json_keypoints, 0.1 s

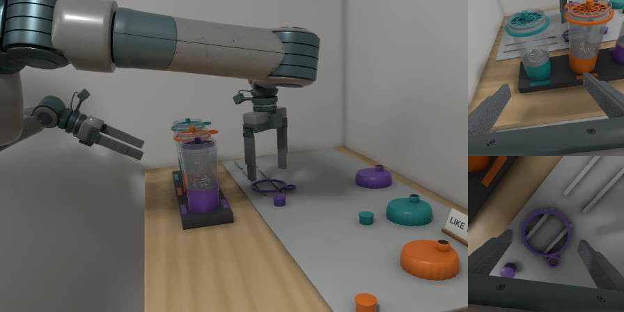R 581 -471 63, 0 0 -100, 90 -43 0, 116. L 528 -104 132, 43 -75 -50, -87 -50 0, 128. Base. Camera -540 -792 427, 90 34 -26, 33 -94 -7
{"right": {"points": [581.5, -471.8, 183.4, 520.1, -441.8, 63.5, 642.8, -500.8, 63.3]}, "left": {"points": [476.3, -14.2, 191.9, 463.5, -141.0, 131.6, 592.0, -67.6, 131.7]}, "base": [0.0, 0.0, 0.000]}

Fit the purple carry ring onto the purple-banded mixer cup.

{"right": {"points": [582.1, -471.4, 174.9, 520.8, -441.5, 55.0, 643.6, -500.3, 54.9]}, "left": {"points": [476.3, -14.5, 192.0, 463.5, -141.2, 131.5, 592.0, -67.8, 131.7]}}
